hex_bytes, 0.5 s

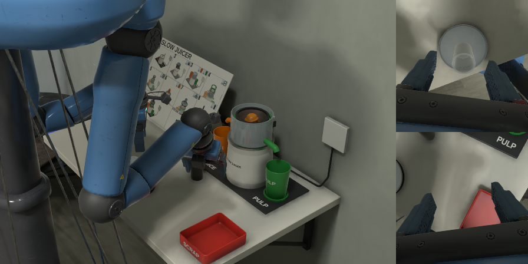R 22 923 1320, 12 91 41, 96 0 -29, 88. L -175 945 1504, 3 100 0, 4 0 -100, 76. Base. Camera 1108, 0 52 85, 100 0 0

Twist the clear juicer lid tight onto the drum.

8008008008008008001086AB8139EA8037AC7F32FC800800800
